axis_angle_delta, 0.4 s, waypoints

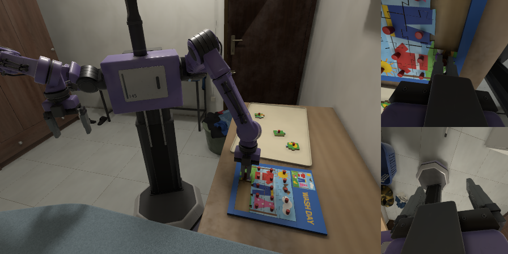R 381 -248 295, 0 0 -100, 0 -100 0, 94. L 444 371 28, 0 0 -100, -47 -88 0, 11. Base. Camera 1068 89 649, -86 9 -50, 15 99 -7

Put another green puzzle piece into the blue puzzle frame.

right position: 0.0 0.0 0.0
left position: -0.1 0.1 0.4; gripper: 3.0
base: 0.0 0.0 0.0
